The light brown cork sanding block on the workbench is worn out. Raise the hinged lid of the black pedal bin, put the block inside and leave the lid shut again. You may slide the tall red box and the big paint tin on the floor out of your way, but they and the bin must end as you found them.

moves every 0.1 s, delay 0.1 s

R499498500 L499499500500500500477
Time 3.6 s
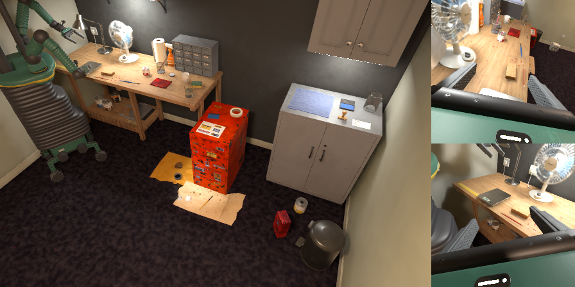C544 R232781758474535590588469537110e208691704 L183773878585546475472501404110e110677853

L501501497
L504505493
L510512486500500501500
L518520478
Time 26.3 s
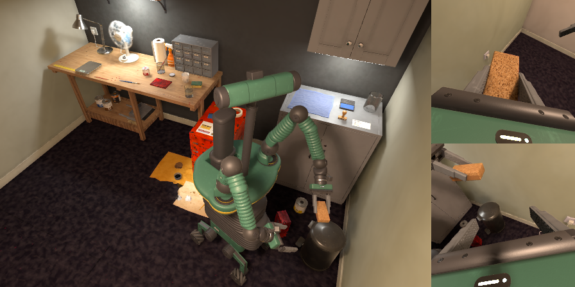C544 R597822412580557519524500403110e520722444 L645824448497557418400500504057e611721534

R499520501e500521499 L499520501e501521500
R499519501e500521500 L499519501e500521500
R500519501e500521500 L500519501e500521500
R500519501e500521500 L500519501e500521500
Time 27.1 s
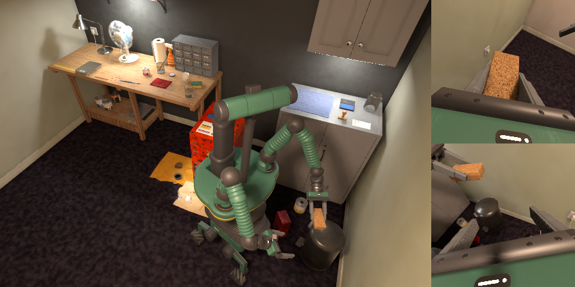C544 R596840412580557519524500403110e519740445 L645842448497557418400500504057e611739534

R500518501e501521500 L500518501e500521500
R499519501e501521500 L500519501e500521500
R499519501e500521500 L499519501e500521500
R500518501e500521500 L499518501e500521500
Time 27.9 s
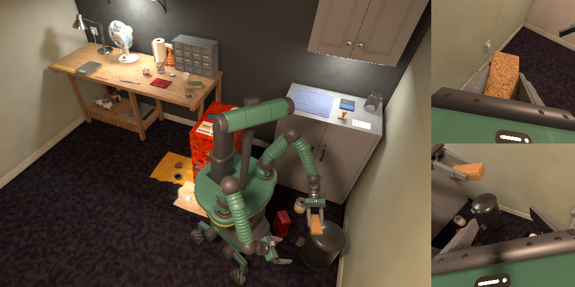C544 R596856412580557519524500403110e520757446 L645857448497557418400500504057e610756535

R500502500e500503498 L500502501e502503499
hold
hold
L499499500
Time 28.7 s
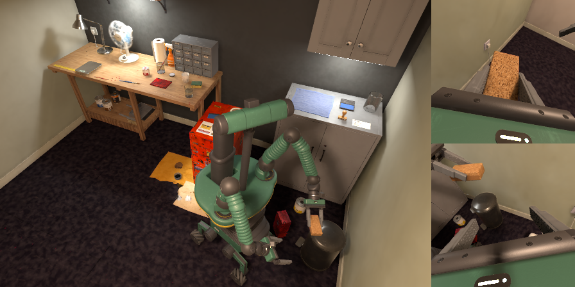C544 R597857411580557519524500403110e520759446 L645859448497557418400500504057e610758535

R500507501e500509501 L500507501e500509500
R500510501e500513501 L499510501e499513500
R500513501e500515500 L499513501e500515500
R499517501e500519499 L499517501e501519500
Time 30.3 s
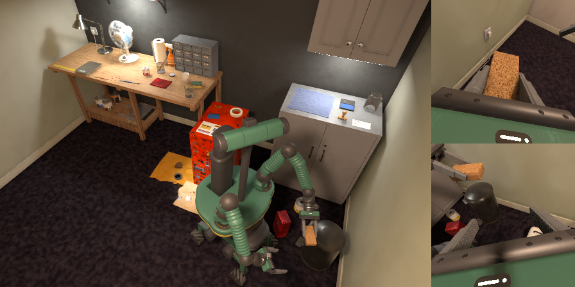C544 R596889412580557519524500403110e520790445 L645891448497557418400500504057e611788534

R500519501e500521500 L500519501e500521500
R500518501e501521501 L499518501e499521501
R499519501e501521500 L499519501e500521500
R499520500e500521499 L500520500e501521499
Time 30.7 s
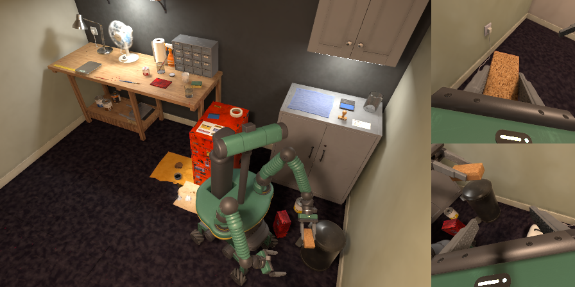C544 R597898412580557519524500403110e520799445 L645900448497557418400500504057e611797535

R500519500e500521499 L500519500e501521500
R500518500e500521500 L500518501e500521500
R500518501e500521501 L500518501e499521500
R500520501e500522500 L500520500e500522500
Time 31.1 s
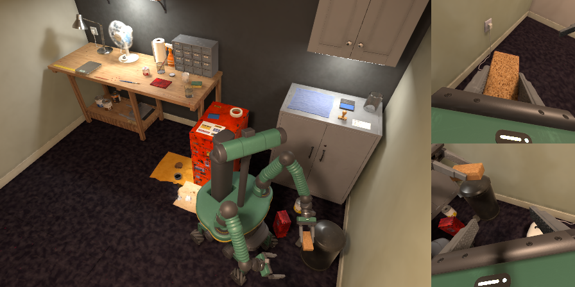C544 R596907412580557519524500403110e520807445 L645909448497557418400500504057e611806534

R500522501e500522499 L500521500e501522500
R499520501e500522499 L500520501e501522500
R499520501e500521499 L499520501e501521500
R500519500e500521500 L499519501e500521500
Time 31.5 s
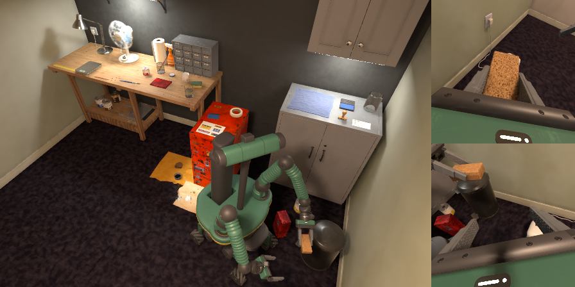C544 R596916412580557519524500403110e520817445 L645918448497557418400500504057e611815534

R500519500e500521500 L500519501e500521500
R500519501e500521500 L500519501e500521499
R500519501e500521500 L500519500e500521499
R500520500e500522499 L499520500e501522500
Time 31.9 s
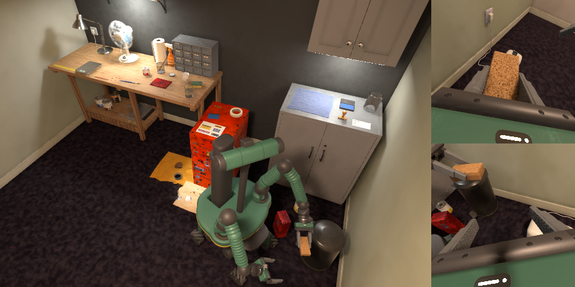C544 R597925412580557519524500403110e520826445 L645927448497557418400500504057e611824534

R499520500e500522499 L499520500e501522500
R499520501e500521500 L500520501e501521500
R500519501e501521500 L500519501e500521500
R500519500e501521500 L500519501e500521500
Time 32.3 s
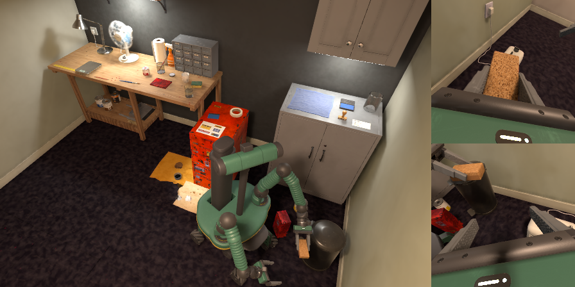C544 R596934412580557519524500403110e519835444 L645936448497557418400500504057e611833534

R500519500e500521500 L500519500e500521500
R500519500e500521500 L500519500e500521500
R500517501e500520502 L500517501e498520501
R499513501e500519505 L500513501e495519502
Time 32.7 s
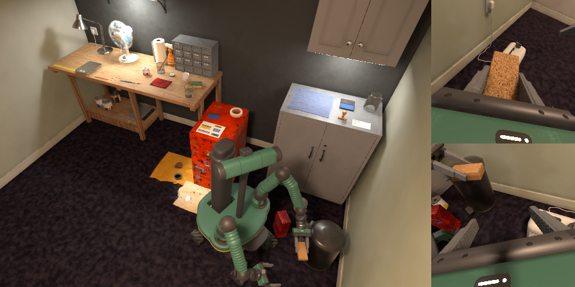C544 R597943412580557519524500403110e520844445 L645945448497557418400500504057e611842535

R499509501e500514503 L500509501e496514501
R500506500e500508500 L499506500e499508500
hold
hold
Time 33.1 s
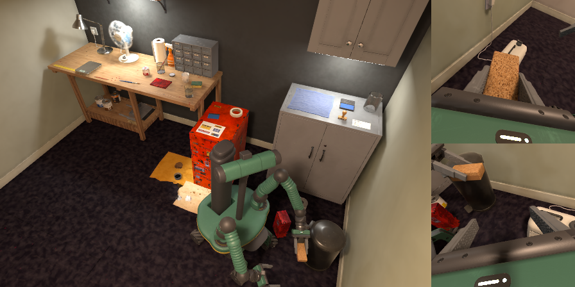C544 R596947412580557519524500403110e520850446 L645949448497557418400500504057e609848535

hold
hold
hold
Re492502496
Re485503494
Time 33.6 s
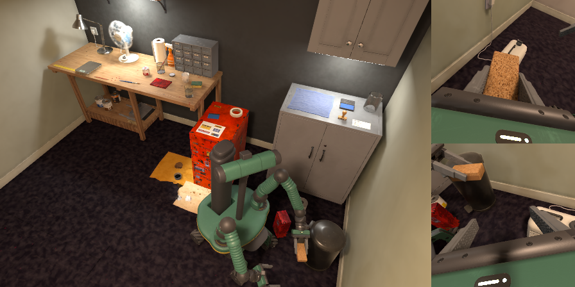C544 R597947412580557519524500403110e520850446 L645949448497557418400500504057e610848535

R499499500e482504493
Re482504493
Re480505492
Re478506491
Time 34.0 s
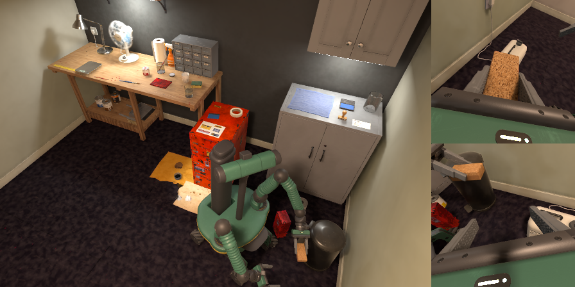C544 R596947412580557519524500403110e513851444 L645949448497557418400500504057e610849535

Re477508490
Re475510489
Re474512489
R500499501500500500460e474513489
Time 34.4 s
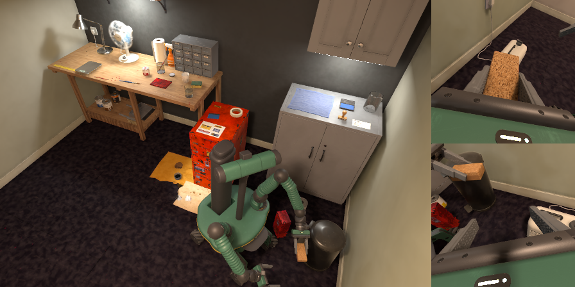C544 R596947412580557519524500403110e503854440 L645949448497557418400500504057e610849535

R504500504500499500460e482511489 L503498506
R509503509499499500460 L507496513500499500500
R516507517498498500460 L513494522
R522511524498496500460 L518492530500498500500
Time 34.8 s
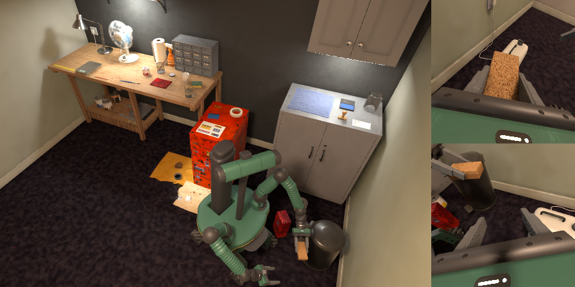C544 R599949414579558520525499403067e496858435 L647948452497557418400500503057e609848536

R527514530498495500460 L523491538500497500500
R531516535497495500460 L525490543500497500500
R532517538496495500469 L527491547500498500500
R532518539496495501500 L528492548500498500500
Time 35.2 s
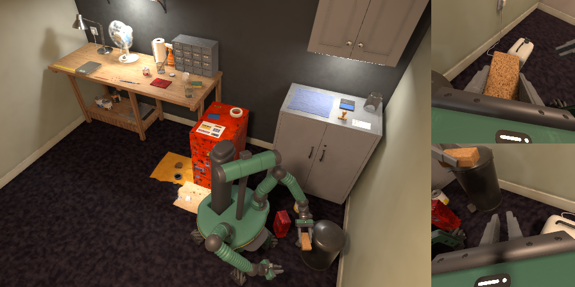C544 R611955427578558523532496405009e500864427 L657945468501557418400500499057e607847541

R531518540497494501500 L528492548500497500500
R530517541497494500500 L529493548500497500500
R528517541497495500500 L528494548500497500500
R528517542497495500500e535539474 L528495548500497500500
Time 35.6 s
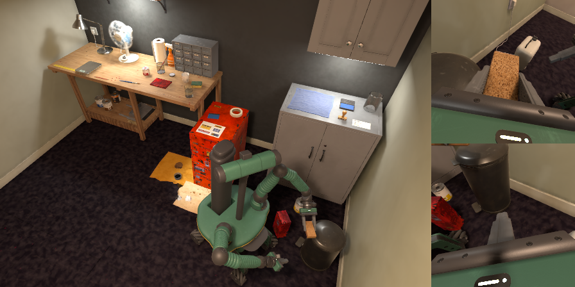C544 R625963444575560527540492409000e509876413 L669942489504557418400500495057e610848545

R527517543496495500500e542537481 L528495547500497500500
R526517543496495500500e545535487 L529496547500497500500
R525517543497495500500e547534493 L529497548500497500500
R524518544497494500500e549531499 L528498548500497500500
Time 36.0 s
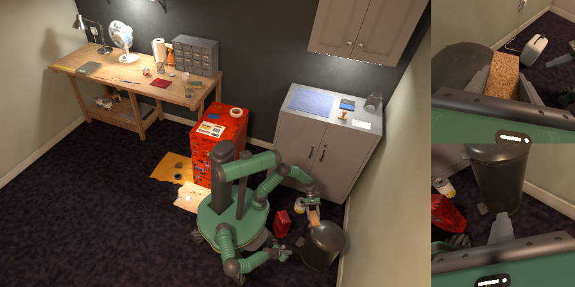C544 R636971462573561530547487412000e526892404 L681940509507557419400500491057e616850550

R523518545497494500500 L527499547500497500500
R522517546497495500500 L528499547500496499500
R521517546497495500500 L526500544500496499500
R520518546497495500500 L523500539
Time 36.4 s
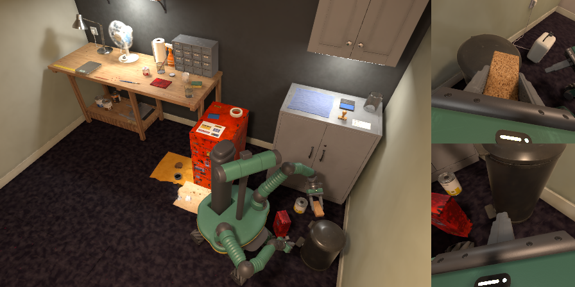C544 R646979482570563533554484417000e547904406 L693941530511558419401500486057e626856556

R520520544497495500500 L518500531500498500500
R520522543497495500500 L513500522500498500500
R520526540497495500500 L507499512
R522530536498496500500
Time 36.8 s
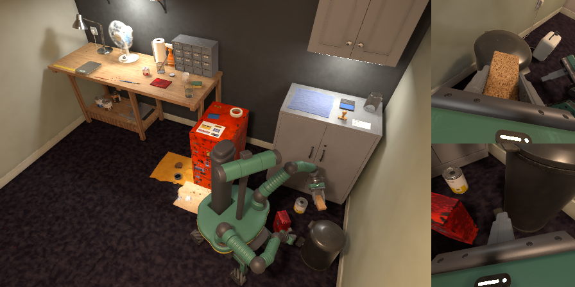C544 R655989501567565536560481422000e566913416 L700941542513558419401499484057e633862562

R523536527499497499500
R523541518
R523544510
R523545505 L499498500
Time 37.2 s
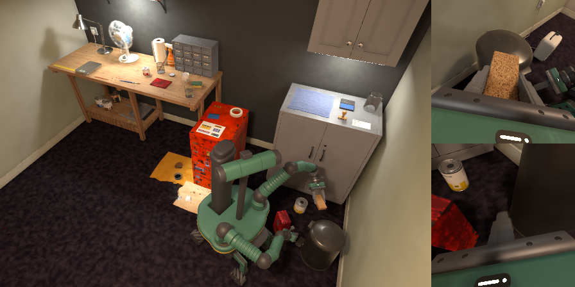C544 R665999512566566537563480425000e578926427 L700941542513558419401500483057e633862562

R522545501499500500500
R520544500
R518541500
R516539500500500499500
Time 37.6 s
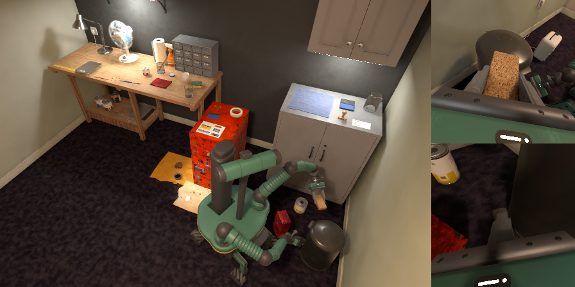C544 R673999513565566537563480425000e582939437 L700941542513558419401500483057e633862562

R512530499
R508520499
R504509499
R502502499
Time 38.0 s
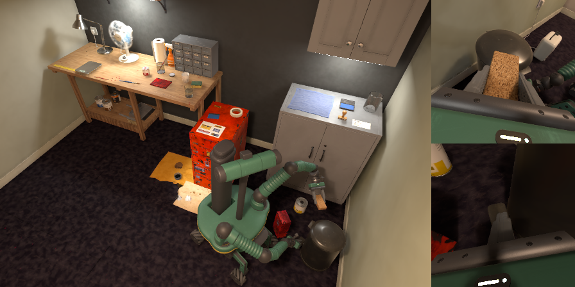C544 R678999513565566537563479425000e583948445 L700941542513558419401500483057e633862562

hold
hold
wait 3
R501498499 L500497499
hold
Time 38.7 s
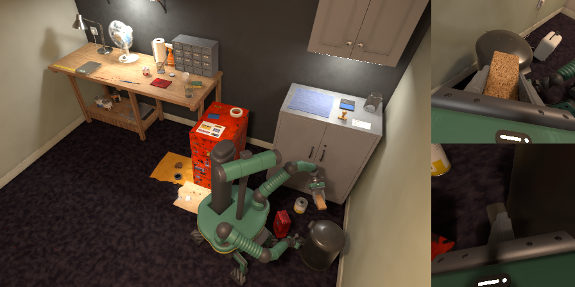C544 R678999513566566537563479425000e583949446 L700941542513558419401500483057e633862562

hold
hold
hold
Re502496502
Re505492504
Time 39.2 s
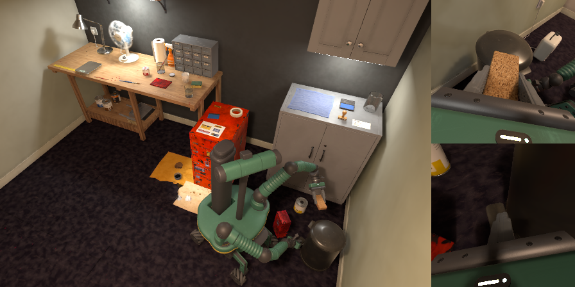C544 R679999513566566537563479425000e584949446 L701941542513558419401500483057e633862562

Re506489505
R499501499e505492505
R499506498e502500505 L499498500
R499510498e500507505
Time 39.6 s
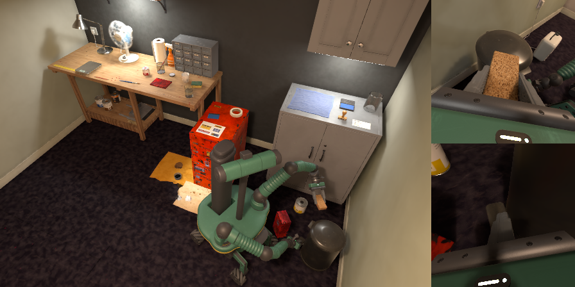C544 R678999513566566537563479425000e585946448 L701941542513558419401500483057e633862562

R499513498
R499512499
R499509499
R499508500
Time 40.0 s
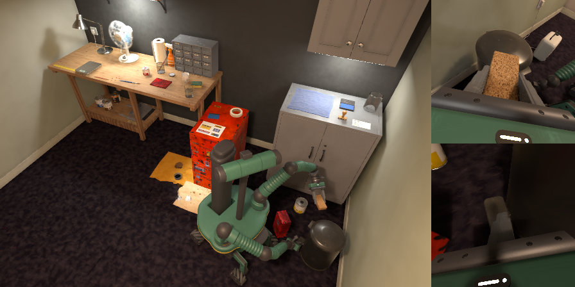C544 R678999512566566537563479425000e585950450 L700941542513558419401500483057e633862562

R498512500
R498515500
R497516500
R497516500
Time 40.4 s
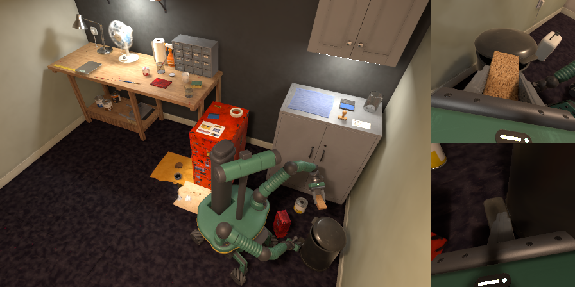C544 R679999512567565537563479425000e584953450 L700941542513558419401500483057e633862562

R497516500
R498516500
R498515500
R498513500
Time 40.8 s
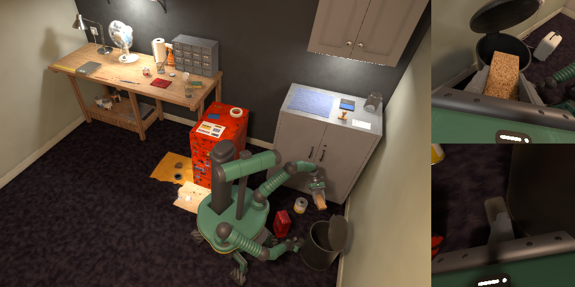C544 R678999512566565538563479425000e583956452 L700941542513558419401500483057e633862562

hold
hold
hold
L500501494501500500500
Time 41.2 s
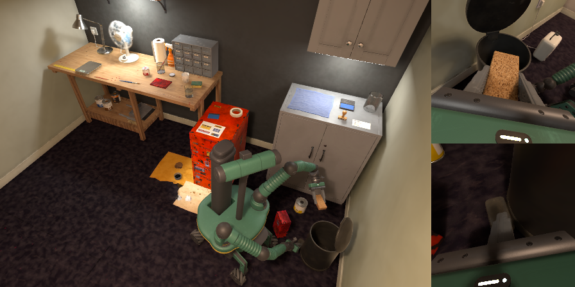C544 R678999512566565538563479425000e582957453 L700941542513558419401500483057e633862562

L501503486502500500500
L502506473505500500500
L503510463507501501500
L504512455508501501500
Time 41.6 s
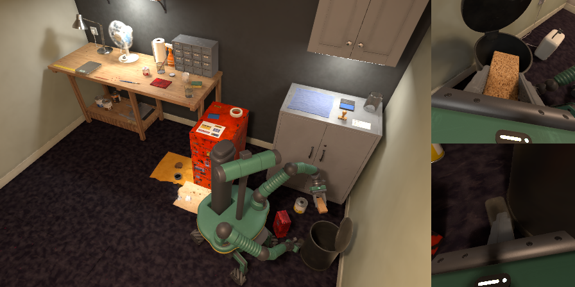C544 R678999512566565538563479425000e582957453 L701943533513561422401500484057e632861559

L504513451509501501500
L504513449509501501500
L504514449509500501500
L504516451510500501500
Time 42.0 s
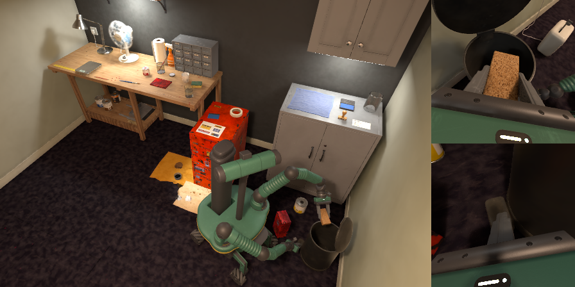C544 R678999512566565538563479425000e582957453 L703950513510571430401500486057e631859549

L504520454511501502500
L505529462512501502500
L505538471514500501500
L505544482515500501500
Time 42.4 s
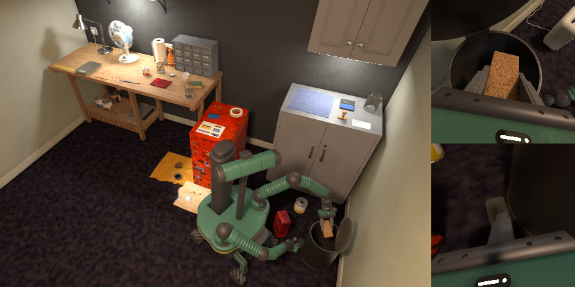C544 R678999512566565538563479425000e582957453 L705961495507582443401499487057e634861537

L504548492516500502500
L504550498516499502500
L503550499515500501500
L503550499514500501500
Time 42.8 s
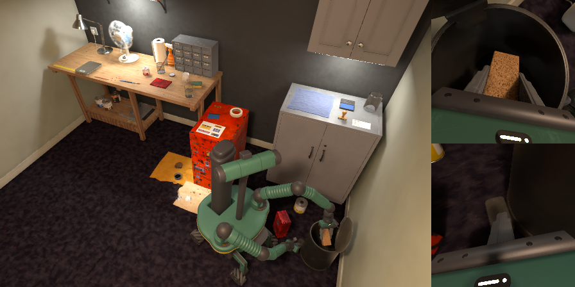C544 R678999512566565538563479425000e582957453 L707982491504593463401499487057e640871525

L503549500513500501500
L502549500511500501500
L501549500509500500500
L501549499507500500500
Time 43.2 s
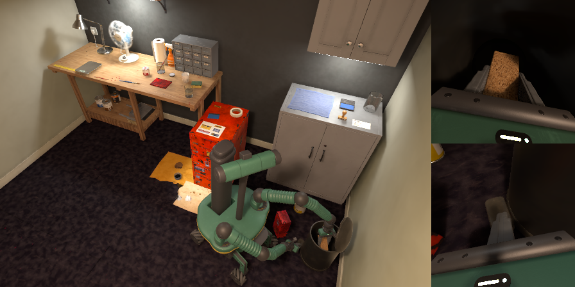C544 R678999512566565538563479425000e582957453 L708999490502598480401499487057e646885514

L501548498506500500500
L501548499505499500500
L501546499505500500500
L501540499503500500500
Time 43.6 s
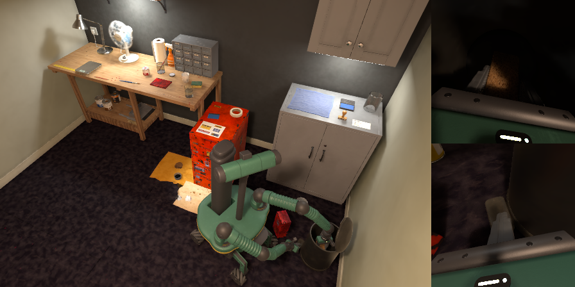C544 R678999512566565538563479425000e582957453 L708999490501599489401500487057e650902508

L500532499
L500523500500500499500
L500516500500500500522
L500507500
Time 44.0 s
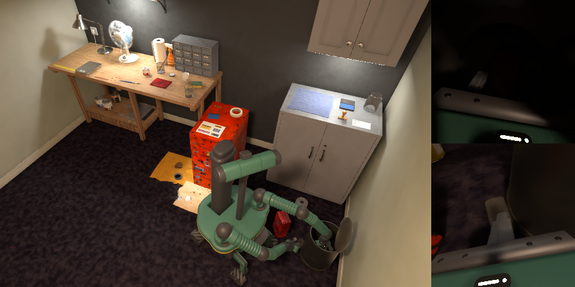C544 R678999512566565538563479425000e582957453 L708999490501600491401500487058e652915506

L500501500
hold
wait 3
L500500500
hold
